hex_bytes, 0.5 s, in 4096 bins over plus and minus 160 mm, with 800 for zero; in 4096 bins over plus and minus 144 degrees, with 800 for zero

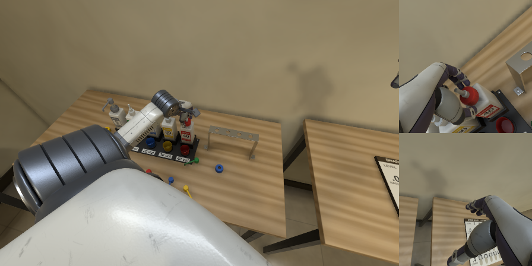R 417 201 321, 0 100 0, 69 0 72, 96, tips 15 -12 123, 21 106 124, 4 106 125, -13 107 122, -28 104 102. L -59 590 528, 2 100 2, -35 2 -94, 42, tips 15 -18 124, 24 -76 125, 6 -75 125, -10 -39 64, -22 -40 59. Base. Head 44 52. Camera 775, 0 79 61, 100 0 0

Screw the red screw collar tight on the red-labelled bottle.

8008008008008008000008008008008008008008008008008008008008008008007FA7F58038027EB488A797FF7C380080084380080D8418018007FC81280480980C800800800800800
